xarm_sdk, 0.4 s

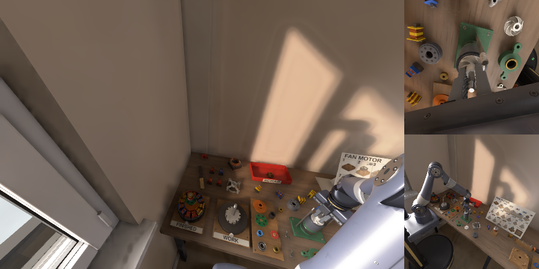R 425 -225 135, 0 0 -100, -83 -56 0, 15. Base. Camera 24 179 764, 77 24 -59, 30 -95 0
arm.set_servo_cartesian([424.6, -225.4, 135.1, -179.7, -0.1, -56.1])
arm.set_gripper_position(115)
base.move(0.0, 0.0, 0.0)

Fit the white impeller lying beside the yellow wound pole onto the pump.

arm.set_servo_cartesian([424.4, -225.2, 134.1, -179.7, 0.0, -56.1])
arm.set_gripper_position(226)
base.move(0.1, 0.1, 0.0)
